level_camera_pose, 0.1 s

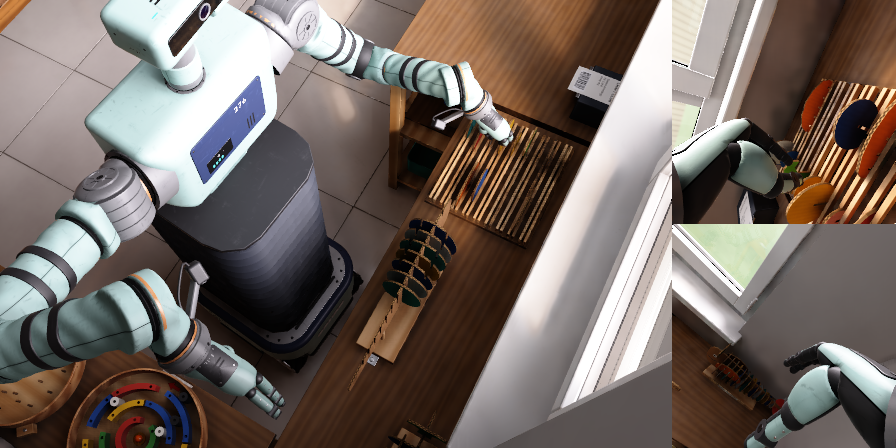R -168 812 141, 0 100 0, 82 0 -58, 81, tips 13 -10 103, 18 89 104, 3 90 105. L 274 1207 730, 18 95 25, -79 0 61, 5, tips 13 -27 105, 13 -52 105, 6 -37 63. Base. Camera 2091, -6 91 41, 100 7 0
R458703285500600500582500442081t500500500i500500500m500500500 L568802433518595525421500561005t500500500i500500500m500500500 B500500500

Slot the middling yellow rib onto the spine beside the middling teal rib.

L574805440516595526414500551006
